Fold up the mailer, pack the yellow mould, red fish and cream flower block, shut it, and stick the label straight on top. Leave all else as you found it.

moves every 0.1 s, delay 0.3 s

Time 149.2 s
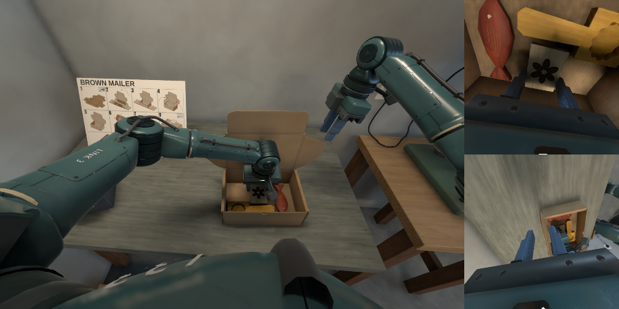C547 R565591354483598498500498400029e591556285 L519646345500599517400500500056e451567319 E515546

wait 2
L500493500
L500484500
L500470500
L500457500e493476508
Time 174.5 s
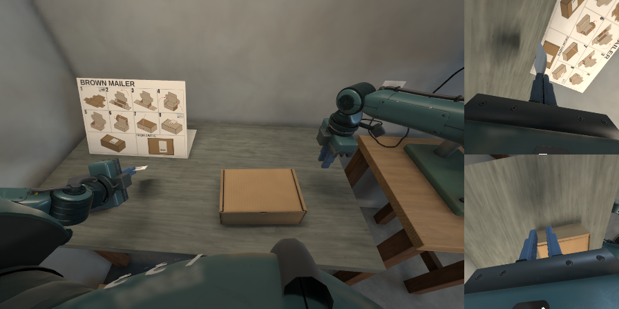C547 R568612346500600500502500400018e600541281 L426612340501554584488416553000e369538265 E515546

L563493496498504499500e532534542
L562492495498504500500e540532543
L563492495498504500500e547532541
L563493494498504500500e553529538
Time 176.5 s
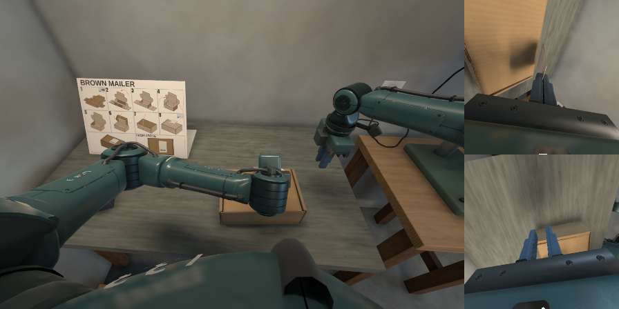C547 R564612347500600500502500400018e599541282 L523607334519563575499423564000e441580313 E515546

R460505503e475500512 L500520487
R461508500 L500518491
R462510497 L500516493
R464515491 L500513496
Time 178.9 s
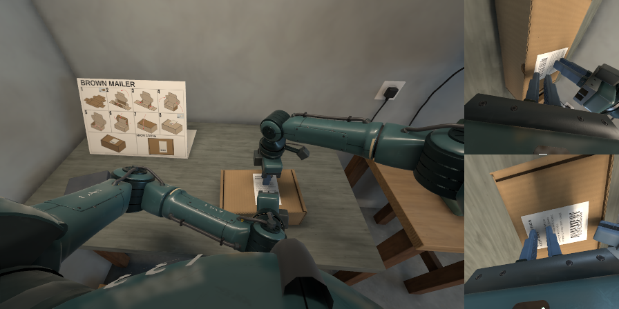C547 R525627342500600500502500400018e576550292 L522622320520563575499423564010e443590307 E515546

R501496477 L452496508
R501501473 L452498510500500501503e447479495
R500505476 L452499512e447475491
R500507483 L453499514500500500503e447472486
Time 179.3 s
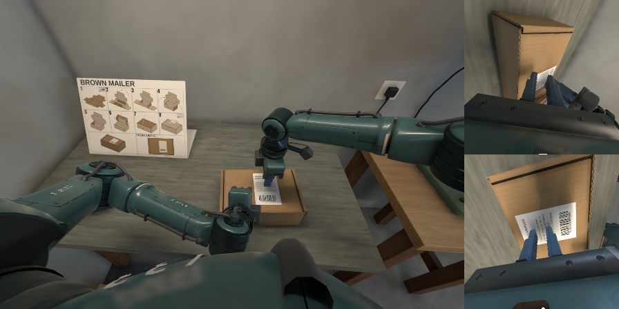C547 R525623337500600500502500400018e579547291 L504619321519563575498423564019e427586307 E515546

R500509491 L454499518
R500509497 L456499522500499500504
R500508500 L458499526
R500505500 L461499528
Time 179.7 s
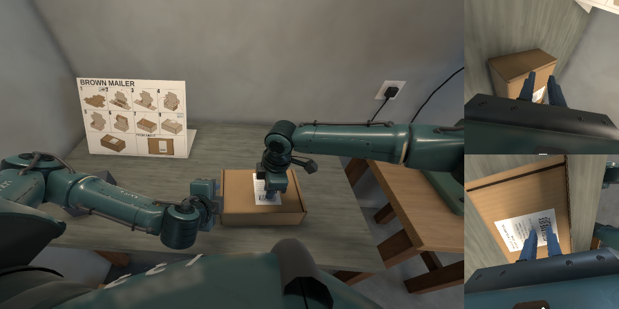C547 R525625328500600500502500400018e585546290 L483618326520563575499423564025e403576302 E515546

R500504500 L468499523
L476499517
L487499510
L496500504
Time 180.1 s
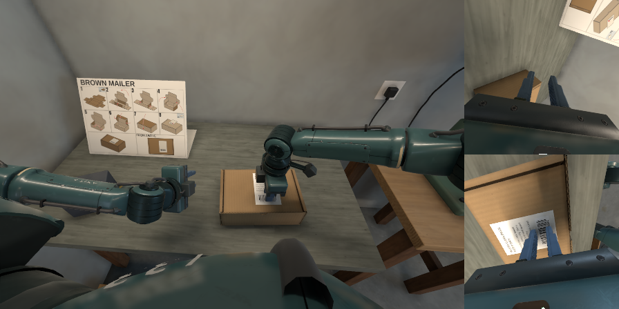C547 R525627328500600500502500400018e585548290 L465618338519563576499423564029e385562292 E515546

hold
hold
hold
L500501500499500499500
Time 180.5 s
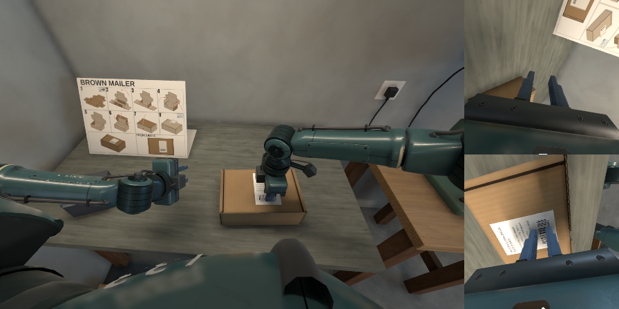C547 R525627328500600501502501400018e585548290 L460617341519563576499423564029e381558288 E515546

R500497500499500500505
R500485500 L500500501500500500500
R507473503500500500511e509482497
R521470505e516479494
R532475508500500500507
R540485510
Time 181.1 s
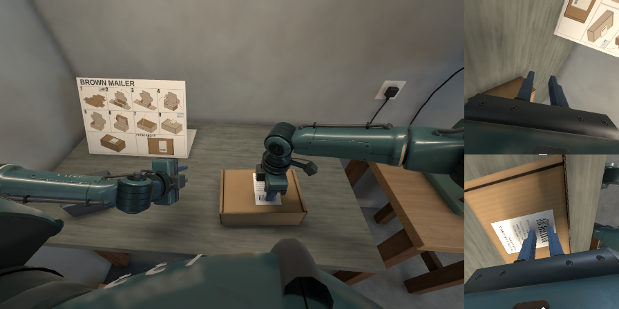C547 R525625327500600500502500400023e585546289 L460617341519563575499424564029e380557287 E515546

R543491512500500500506
R544494512
R545494511500500500507
R545494511e517494487
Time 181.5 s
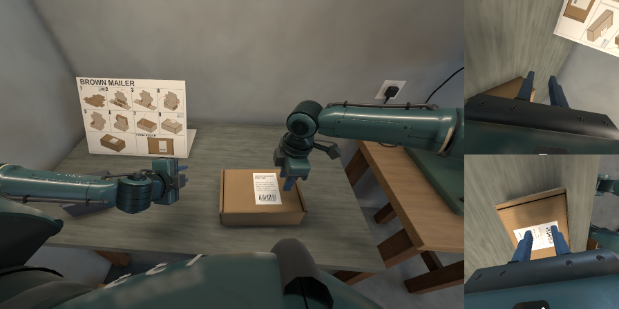C547 R538614331500600500502500400036e594539285 L460617341519563575499423564029e380557287 E515546

R545494512500500500507
R544493512
R540494510500500499503
R532496508
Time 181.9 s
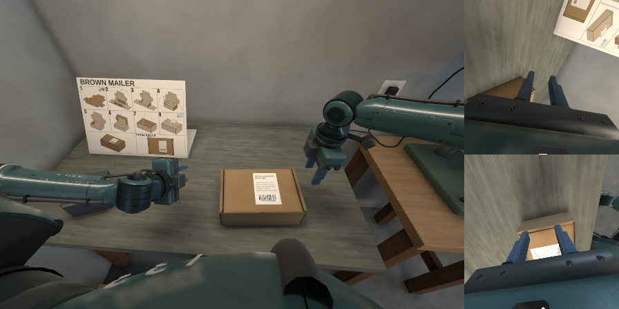C547 R558611336500600500502500400049e603538279 L460617341519563575499423564029e380557287 E515546

R520497505
R508499502
hold
R500500500
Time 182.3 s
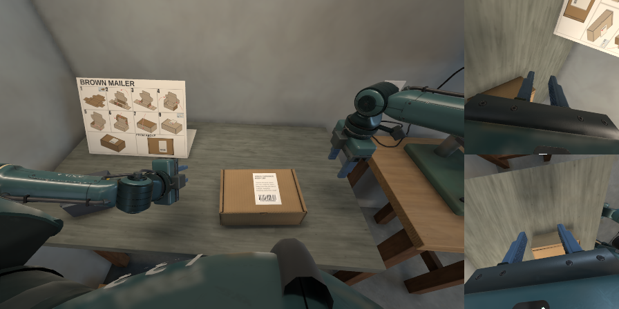C547 R575608340500600500502500400060e608538275 L460617341519563575499423564029e380557287 E515546

hold
hold
hold
hold
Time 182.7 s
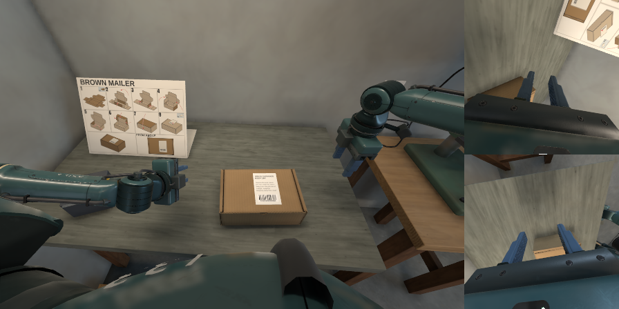C547 R578608341500600500502500400060e608538274 L460617341519563575499423564029e381557287 E515546

hold
hold
hold
hold
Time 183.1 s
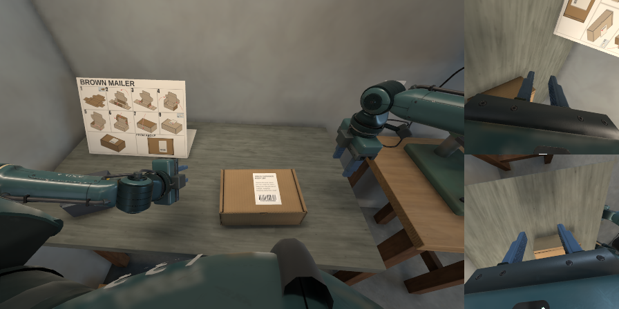C547 R578608341500600500502500400060e608538274 L460617341519563575499423564029e381557287 E515546

hold
hold
hold
hold
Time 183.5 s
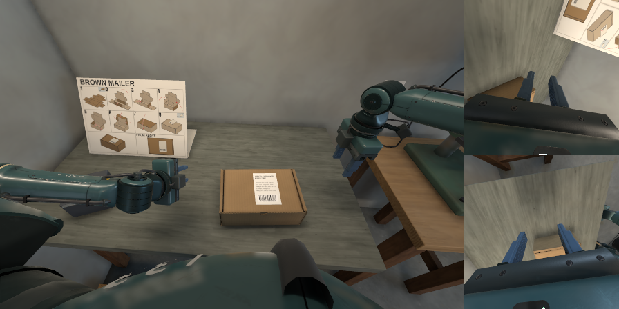C547 R578608341500600500502500400060e608538274 L460617341519563575499423564029e381557287 E515546

done
